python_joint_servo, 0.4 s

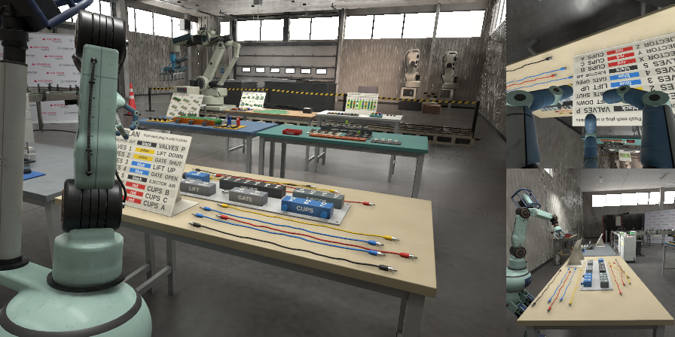R joints -52 -1 99 -32 75 18, 341 247 301, 34 -20 -92, 73 67 13, 45, tips 0 -37 140, 24 14 133, -24 14 133. Torso joints 218. Base. Camera -589 -642 510, 88 39 -25, 41 -91 3
arm.servo_j([-0.906, -0.022, 1.729, -0.558, 1.303, 0.319])
arm.gripper.move(0.045)
arm.move_thumb(0.000, -0.037, 0.140)
arm.move_index(0.024, 0.014, 0.133)
arm.move_middle(-0.024, 0.014, 0.133)
torso.move(0.218)
base.move(0.000, 0.000, 0.000)

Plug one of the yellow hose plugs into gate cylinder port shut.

arm.servo_j([-0.915, -0.022, 1.730, -0.560, 1.307, 0.328])
arm.gripper.move(0.035)
arm.move_thumb(0.000, -0.027, 0.135)
arm.move_index(0.022, 0.013, 0.132)
arm.move_middle(-0.022, 0.013, 0.132)
base.move(0.073, -0.053, 0.003)
